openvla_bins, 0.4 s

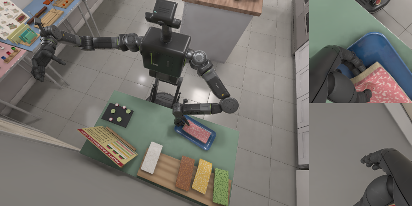R -463 -147 652, 67 72 -16, -73 61 -32, 96, tips 15 -12 123, 21 106 124, 4 106 125, -13 107 122, -28 104 102. L 243 163 1125, 68 65 35, 49 -4 -87, 33, tips 15 -23 124, 24 -71 125, 7 -71 126, -9 -40 66, -21 -40 60. Base. Camera 1993, -2 -42 -91

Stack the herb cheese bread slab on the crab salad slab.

128 128 128 128 128 128 255 128 128 128 128 128 128 128 128 128 128 128 128 128 128 128 112 114 124 133 123 130 87 128 128 128 128 128 128 128 128 128 128 128 128 128 128 128 128 128 128
